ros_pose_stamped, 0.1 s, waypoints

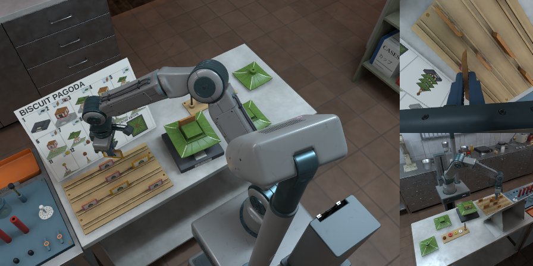R 503 331 125, 1 0 -100, -81 59 0, 7. Base. Camera -240 425 1195, 49 -30 -82, -53 -85 -1
pose: {position: {x: 0.5030, y: 0.3311, z: 0.1247}, orientation: {x: -0.453, y: 0.891, z: 0.000, w: 0.004}}
gripper: {position: 0.0068}
base: {forward: 0.0000, left: 0.0000, turn_left: 0.000}

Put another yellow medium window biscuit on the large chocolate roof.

pose: {position: {x: 0.4898, y: 0.2610, z: 0.1455}, orientation: {x: -0.317, y: 0.949, z: -0.002, w: -0.001}}
gripper: {position: 0.0077}
base: {forward: 0.0005, left: 0.0000, turn_left: -0.001}
